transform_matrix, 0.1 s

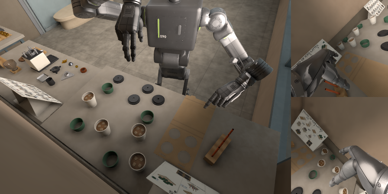R 433 -59 528, 0 0 -100, 100 0 0, 96, tips 15 -12 123, 24 105 124, 6 106 125, -10 40 66, -22 39 60. L 385 281 231, 11 -23 -97, -69 69 -24, 72, tips 15 12 123, 16 -105 124, 6 -44 74, -10 -40 66, -22 -39 60. Base. Camera 880 139 847, -58 -24 -78, -29 95 -9
right matrix: 0.001 1.000 0.001 0.433 1.000 -0.001 0.001 -0.059 0.001 0.001 -1.000 0.528; gripper: 0.096; thumb: 0.015 -0.012 0.123; index: 0.024 0.105 0.124; middle: 0.006 0.106 0.125; ring: -0.010 0.040 0.066; little: -0.022 0.039 0.060
left matrix: -0.719 -0.686 0.112 0.385 -0.690 0.686 -0.231 0.281 0.082 -0.243 -0.966 0.231; gripper: 0.072; thumb: 0.015 0.012 0.123; index: 0.016 -0.105 0.124; middle: 0.006 -0.044 0.074; ring: -0.010 -0.040 0.066; little: -0.022 -0.039 0.060
base: 0.000 0.000 0.000

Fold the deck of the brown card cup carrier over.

right matrix: 0.001 1.000 0.000 0.433 1.000 -0.001 0.000 -0.059 0.000 0.000 -1.000 0.529; index: 0.023 0.106 0.124; little: -0.021 0.039 0.059
left matrix: -0.702 -0.700 0.129 0.369 -0.709 0.669 -0.223 0.292 0.070 -0.248 -0.966 0.210; index: 0.016 -0.106 0.124; little: -0.021 -0.039 0.061
